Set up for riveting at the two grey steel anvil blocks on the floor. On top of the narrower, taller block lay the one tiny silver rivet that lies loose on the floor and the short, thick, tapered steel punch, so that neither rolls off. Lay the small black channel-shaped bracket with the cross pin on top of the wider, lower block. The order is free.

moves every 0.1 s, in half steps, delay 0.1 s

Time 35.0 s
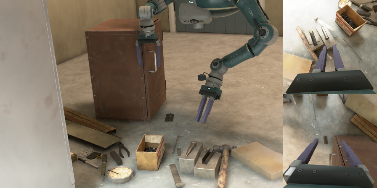C520 R499636710500600499406501535080e512577764 L545677641459581458429500570019e612596653

L503492503
hold
hold
L500500500
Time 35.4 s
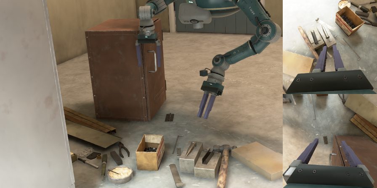C520 R498636710500600499406501535080e512577764 L546675642459581458429500570019e614595652

hold
hold
hold
hold
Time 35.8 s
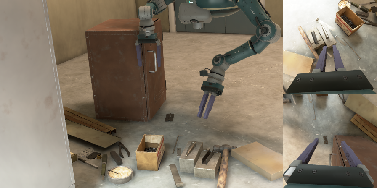C520 R498636710500600499406501535080e512577764 L546675642459581458429500570019e614595652

hold
hold
